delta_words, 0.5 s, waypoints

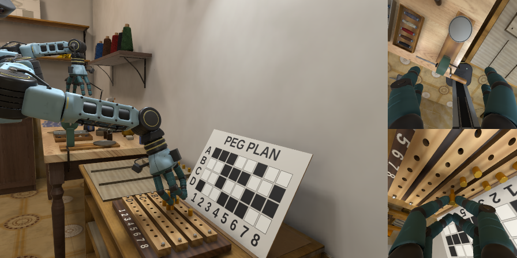R -33 292 683, 42 90 -11, 25 0 97, 7, tips 19 -12 130, 19 12 131, -19 6 128, -19 -5 128. L -572 43 1338, 0 100 0, 84 0 -55, 112, tips 19 66 131, 19 -66 131, -19 -66 131, -19 66 131. Base. Camera 383, 1 15 99, 100 -4 0

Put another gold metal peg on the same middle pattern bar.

R down 9 close 7t500512495i500481491m500488494r500512494 L right 0 B500500500
